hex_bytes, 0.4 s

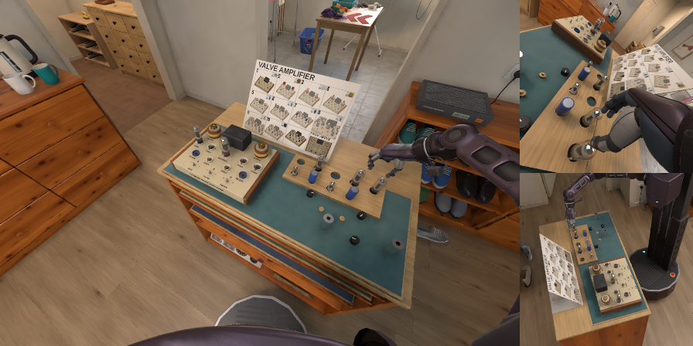R 379 480 387, 0 100 0, -72 0 69, 41, tips 12 13 105, 20 66 106, 5 67 105, -9 34 56, -18 33 50. Base. Head 5 52. Camera 610, 0 79 62, 100 0 0

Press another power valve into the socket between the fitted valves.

7827208308007FC7767CA800800800800800800800800800800800800800800800800800800800800
